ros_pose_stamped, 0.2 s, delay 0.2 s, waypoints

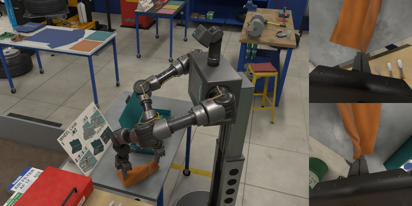R 362 48 907, 0 0 -100, 44 -90 0, 2. L 561 146 921, -1 0 -100, -44 90 1, 2. Base. Camera 529 1337 2168, -10 -83 -54, -99 13 -2
right_pose: {position: {x: 0.3618, y: 0.0481, z: 0.9070}, orientation: {x: -0.974, y: -0.227, z: 0.000, w: 0.000}}
right_gripper: {position: 0.0020}
left_pose: {position: {x: 0.5609, y: 0.1464, z: 0.9206}, orientation: {x: 0.227, y: -0.974, z: -0.002, w: 0.006}}
left_gripper: {position: 0.0023}
base: {forward: 0.0000, left: 0.0000, turn_left: 0.000}

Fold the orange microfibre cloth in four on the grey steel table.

right_pose: {position: {x: 0.3678, y: 0.0356, z: 0.9002}, orientation: {x: -0.973, y: -0.229, z: -0.001, w: 0.001}}
right_gripper: {position: 0.0030}
left_pose: {position: {x: 0.5668, y: 0.1342, z: 0.9106}, orientation: {x: 0.226, y: -0.974, z: -0.001, w: 0.001}}
left_gripper: {position: 0.0026}
